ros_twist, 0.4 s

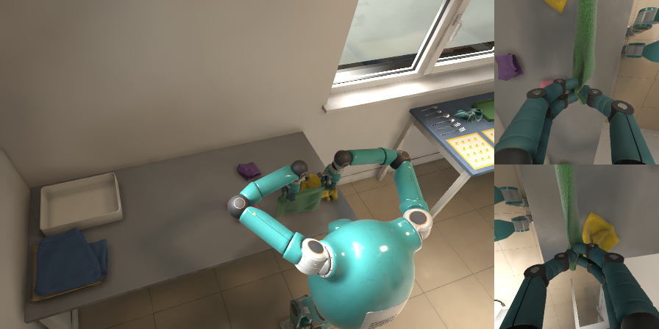R 402 -63 246, 16 -1 -99, 99 1 16, 0, tips 0 -8 145, 12 4 147, -12 5 147. L 400 145 245, 15 1 -99, -99 0 -15, 0, tips 0 12 145, 12 -5 145, -12 -2 146. Base. Camera -417 714 1567, 60 -26 -76, -32 -95 7

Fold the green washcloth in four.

right_twist: {linear: {x: 0.007, y: 0.067, z: 0.039}, angular: {x: 0.00, y: -0.04, z: 0.00}}
right_gripper: {position: 0.000}
right_thumb: {thumb_x: 0.000, thumb_y: 0.000, thumb_z: 0.000}
right_index: {index_x: 0.000, index_y: 0.000, index_z: 0.000}
right_middle: {middle_x: 0.000, middle_y: 0.000, middle_z: 0.000}
left_twist: {linear: {x: 0.007, y: 0.069, z: 0.041}, angular: {x: 0.01, y: -0.04, z: -0.01}}
left_gripper: {position: 0.000}
left_thumb: {thumb_x: 0.000, thumb_y: 0.000, thumb_z: 0.000}
left_index: {index_x: 0.000, index_y: 0.000, index_z: 0.000}
left_middle: {middle_x: 0.000, middle_y: 0.000, middle_z: 0.000}
cmd_vel: {linear: {x: 0.000, y: 0.000}, angular: {z: 0.000}}
